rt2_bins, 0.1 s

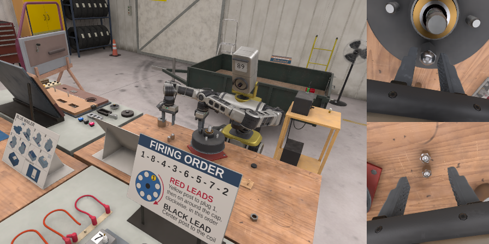R 359 -350 152, 0 0 -100, 11 -99 0, 58. L 313 -138 163, 0 -1 -100, 99 14 0, 32. Base. Camera 1434 421 865, -75 -46 -47, -55 83 6

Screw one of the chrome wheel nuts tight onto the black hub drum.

0 128 128 128 128 128 128 120 128 128 129 128 128 140 170 128 128 128
